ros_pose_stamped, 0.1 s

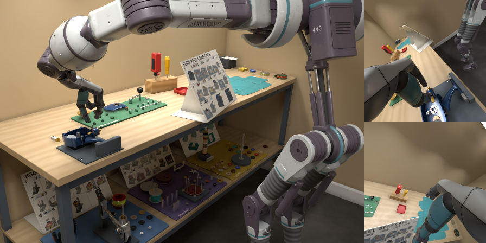R 597 68 567, 0 0 -100, 100 0 0, 119, tips 21 -14 152, 30 130 154, 6 130 155. L 303 756 118, 1 -1 -100, -41 91 -1, 9, tips 22 -37 153, 24 -79 154, 8 -55 93. Base. Camera -923 989 584, 83 -42 -37, -44 -90 3
right_pose: {position: {x: 0.5972, y: 0.0677, z: 0.5665}, orientation: {x: 0.708, y: 0.707, z: 0.001, w: 0.000}}
right_gripper: {position: 0.1190}
right_thumb: {thumb_x: 0.0213, thumb_y: -0.0136, thumb_z: 0.1519}
right_index: {index_x: 0.0299, index_y: 0.1296, index_z: 0.1536}
right_middle: {middle_x: 0.0058, middle_y: 0.1302, middle_z: 0.1545}
left_pose: {position: {x: 0.3034, y: 0.7559, z: 0.1176}, orientation: {x: -0.210, y: 0.978, z: -0.007, w: 0.002}}
left_gripper: {position: 0.0089}
left_thumb: {thumb_x: 0.0218, thumb_y: -0.0374, thumb_z: 0.1532}
left_index: {index_x: 0.0236, index_y: -0.0788, index_z: 0.1545}
left_middle: {middle_x: 0.0084, middle_y: -0.0547, middle_z: 0.0929}
base: {forward: 0.0000, left: 0.0000, turn_left: 0.000}

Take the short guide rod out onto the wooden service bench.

right_pose: {position: {x: 0.5972, y: 0.0676, z: 0.5667}, orientation: {x: 0.708, y: 0.707, z: 0.001, w: 0.001}}
right_thumb: {thumb_x: 0.0212, thumb_y: -0.0135, thumb_z: 0.1519}
left_pose: {position: {x: 0.3028, y: 0.7551, z: 0.1117}, orientation: {x: -0.210, y: 0.978, z: -0.006, w: 0.003}}
left_gripper: {position: 0.0088}
left_thumb: {thumb_x: 0.0216, thumb_y: -0.0375, thumb_z: 0.1532}
left_index: {index_x: 0.0236, index_y: -0.0785, index_z: 0.1543}
left_middle: {middle_x: 0.0082, middle_y: -0.0539, middle_z: 0.0925}
base: {forward: -0.0001, left: 0.0000, turn_left: 0.000}
